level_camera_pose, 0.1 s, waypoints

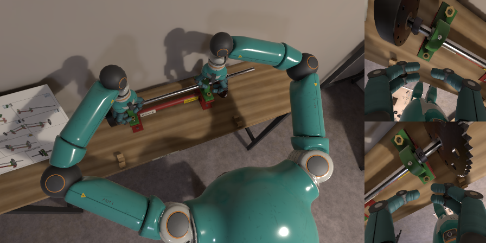R 121 690 466, -1 100 -1, 98 1 -19, 19, tips 0 -19 129, 12 18 131, -12 17 131. L -185 691 344, 0 100 1, 72 -1 70, 19, tips 0 19 130, 12 -17 131, -12 -17 131. Base. Camera 841, 1 91 42, 100 -1 0
R530672367499600499598501481019t500500500i500500500m500500500 L454673336500600501572499570019t500500500i500500500m500500500 B500500500

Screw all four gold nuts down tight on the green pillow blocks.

R530671367499600499600501494023t500497500i500503500m500504500 L454673337500600500580499560024t500504500i500496500m500496500
